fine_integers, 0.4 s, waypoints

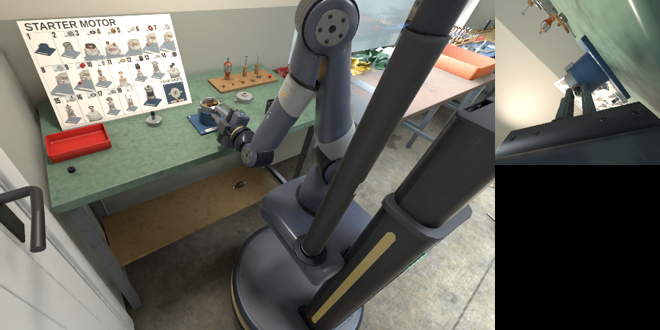R 394 211 917, 100 4 0, -2 41 -91, 16. Base. Camera -227 519 1353, 59 -43 -69, -51 -85 9
39408,21104,91684,-9136,13538,-8555,1617,0,0,0

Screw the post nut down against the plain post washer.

39367,21073,91718,-15496,9067,-15116,617,0,0,0
